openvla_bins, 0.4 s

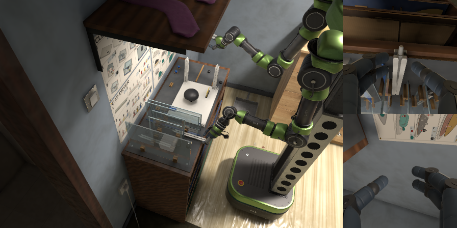R 251 -512 1817, -70 -26 66, -33 -70 -64, 36, tips 0 -27 145, 12 26 146, -12 26 146. L 199 146 1527, -40 46 79, -37 71 -60, 34, tips 0 26 146, 12 -25 146, -12 -25 146. Base. Camera 2105, 0 -65 -76

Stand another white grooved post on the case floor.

128 128 128 128 128 128 73 128 128 128 128 128 128 128 128 128 125 131 134 128 128 128 68 128 128 128 128 128 128 128 128 128 128 128 128
